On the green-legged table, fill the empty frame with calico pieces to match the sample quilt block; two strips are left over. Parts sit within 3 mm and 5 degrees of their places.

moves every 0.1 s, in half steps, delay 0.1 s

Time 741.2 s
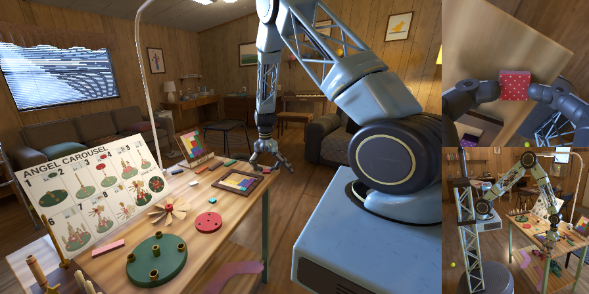C519 R550617482504600499599496486031t500470658i530617663m500525660r470617663e546450421

R472428484507514503500
R452420474509520504500e493442423
R429434458507526505500t500503499i500496502m500495499
R415458445503528503500i500495503
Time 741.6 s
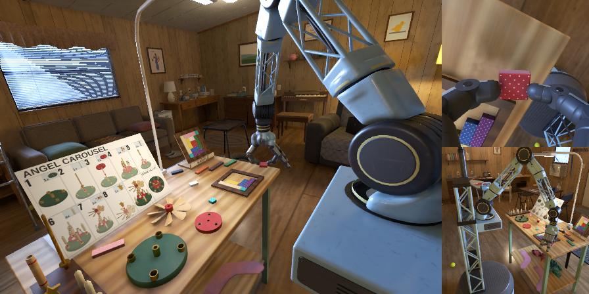C519 R545605479502600504597499477031t500470658i530611668m500525660r470614666e545441410

R404488439499530502500
R402508438496532500500
R413530444492530499500
R424542453490524498500
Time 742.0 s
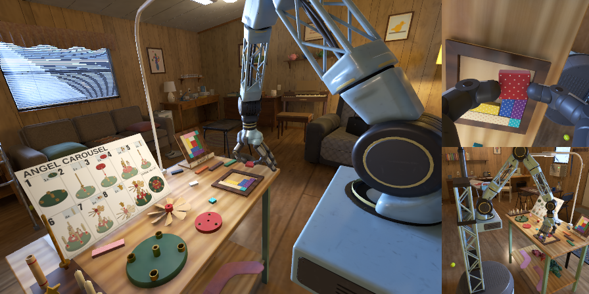C519 R526600467501600504590500456031t500470658i530607670m500525660r470614666e535437398

R443546465492516499500
R463540480494510498500
R482524490496504498500
R494510498
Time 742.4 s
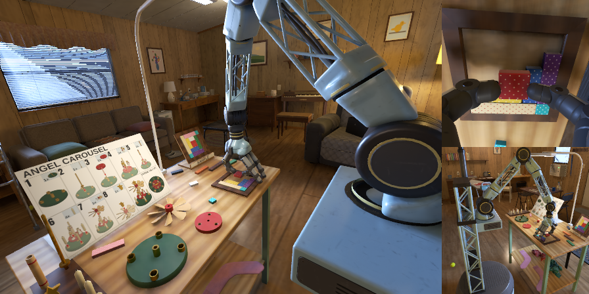C519 R514609460504600498583496445031t500470658i530606670m500525660r470614666e523444397

hold
hold
R498504504
R500508506501500503500
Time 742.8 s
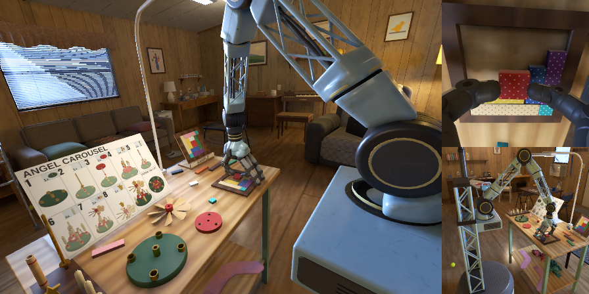C519 R513610459504600498583496444031t500470658i530606670m500525660r470614666e522445398

R502512505
R504512502
R501510498
R499508497
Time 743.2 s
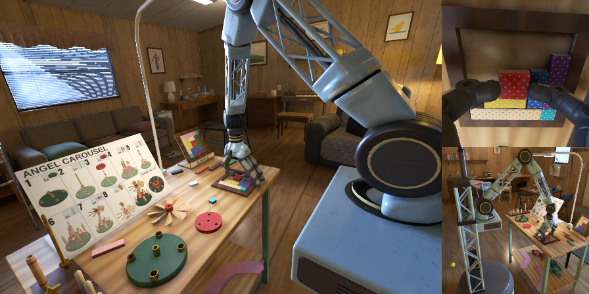C519 R513612460503600498583497444031t500470658i530606670m500525660r470614666e522446400

R500508496
R500508496
R500506494
R500504496
